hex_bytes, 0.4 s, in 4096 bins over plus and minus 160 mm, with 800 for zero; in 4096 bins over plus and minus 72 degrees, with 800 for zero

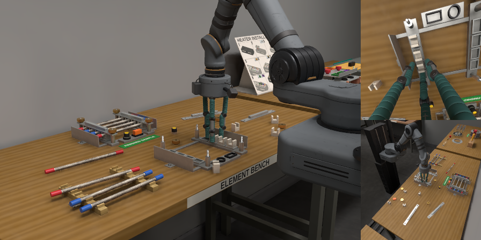R 103 454 1323, -1 100 -1, -25 -1 -97, 35. Base. Camera 487, 0 29 96, 100 1 0

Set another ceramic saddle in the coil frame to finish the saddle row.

94871557380380C7C3B98800800800
